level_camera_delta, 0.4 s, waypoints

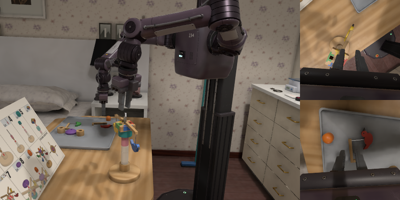R -256 441 1352, 0 100 0, 19 0 -98, 23. L -86 256 880, -9 98 19, 63 -9 77, 25. Base. Camera 520, 1 25 97, 100 -4 0

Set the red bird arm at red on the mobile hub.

R500521499500500500500 L534457534553419488501 B500500500
